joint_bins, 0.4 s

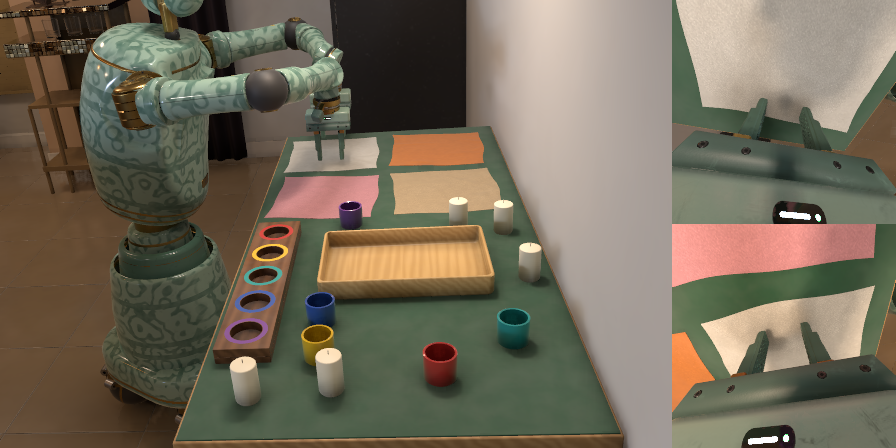R joints 113 15 -101 94 -113 97 -45, 519 -26 831, -1 0 -100, -100 -5 1, 46. L joints 110 37 -96 108 123 -103 15, 508 148 832, -1 0 -100, -100 -3 0, 46. Torso joints 177. Base. Camera 743 -1730 1467, -12 89 -44, 99 9 -8

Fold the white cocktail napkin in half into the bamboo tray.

126 127 127 128 127 127 129 106 126 127 128 128 125 129 128 107 128 128 128 128
